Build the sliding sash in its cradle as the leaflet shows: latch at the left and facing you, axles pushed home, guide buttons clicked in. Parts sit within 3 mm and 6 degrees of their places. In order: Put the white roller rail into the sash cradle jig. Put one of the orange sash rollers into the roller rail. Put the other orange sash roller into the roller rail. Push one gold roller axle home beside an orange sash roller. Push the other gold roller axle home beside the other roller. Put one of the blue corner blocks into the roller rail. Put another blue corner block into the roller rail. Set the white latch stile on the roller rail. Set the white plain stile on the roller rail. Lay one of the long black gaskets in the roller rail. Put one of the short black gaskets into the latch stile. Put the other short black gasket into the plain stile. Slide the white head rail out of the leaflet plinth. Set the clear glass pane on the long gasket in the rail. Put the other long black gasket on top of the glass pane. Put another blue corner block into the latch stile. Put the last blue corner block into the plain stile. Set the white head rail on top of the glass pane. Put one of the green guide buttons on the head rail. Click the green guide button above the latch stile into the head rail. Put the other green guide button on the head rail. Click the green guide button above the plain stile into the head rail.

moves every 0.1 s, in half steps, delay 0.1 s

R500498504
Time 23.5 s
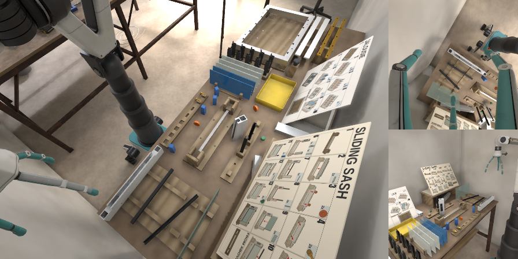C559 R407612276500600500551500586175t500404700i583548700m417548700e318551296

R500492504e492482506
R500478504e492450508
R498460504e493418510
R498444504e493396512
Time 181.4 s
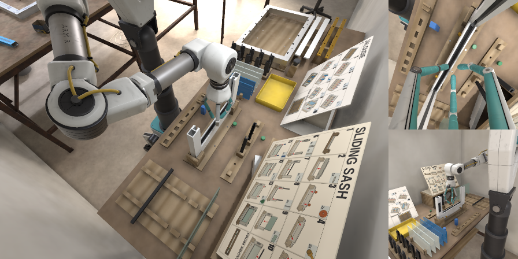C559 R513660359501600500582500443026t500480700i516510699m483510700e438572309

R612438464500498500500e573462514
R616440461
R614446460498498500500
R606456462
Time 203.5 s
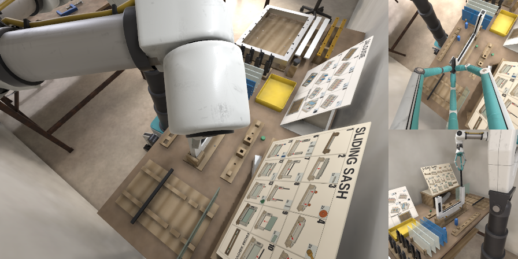C559 R493600315491588547581533452010t500490698i510506699m489506699e410533302

R500504504
R500502502
R500500500
R500498498
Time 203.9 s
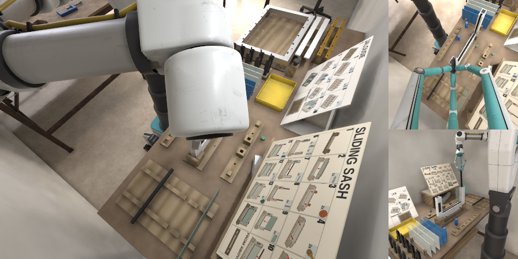C559 R493601315491588547581533452010t500490698i510506699m489506699e410533302

R500498496
R500498496m508498498
R500496498498500500500
R497492514488500499500
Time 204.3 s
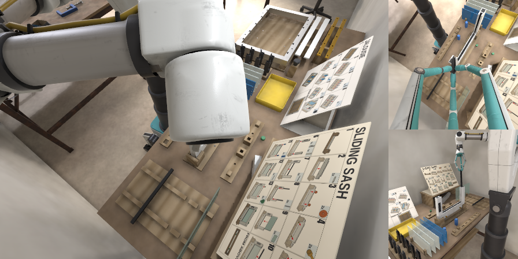C559 R493601314491588547581533452010t500490698i510506699m489506699e410533302

R494486532478500497500m508497497
R491484549470500494500
R489484557468500494500
R489488555470500494500
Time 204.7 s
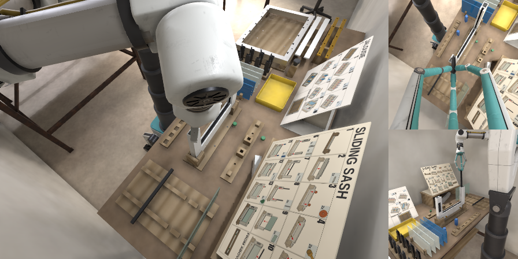C559 R492600319494594533582524448010t500490698i510506699m490506699e405532303

R493492548474500495500
R496494532484500497500
hold
R498498506
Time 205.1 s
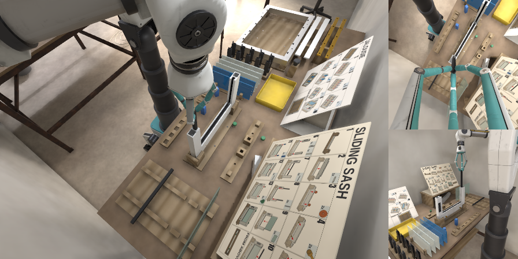C559 R491599324496598521582516445010t500490698i510506699m490506699e403531303

Ri492498498
hold
Rt500502500
hold
R500498506498500500500
R501498518488502501500t500502499
